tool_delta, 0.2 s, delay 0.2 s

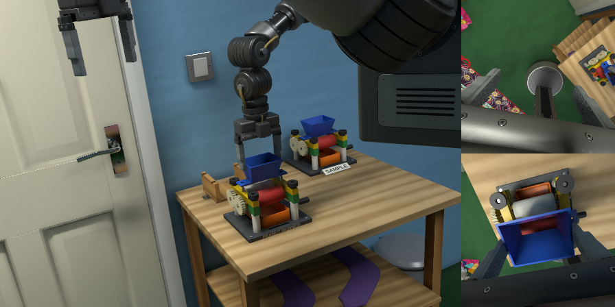R 28 433 1112, 0 100 0, 91 0 41, 93. L -229 93 791, 0 100 0, 53 0 85, 110. Base. Camera 611, -4 34 94, 99 12 0

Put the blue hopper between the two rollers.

R500501502499500500495 L500500500 B500500500
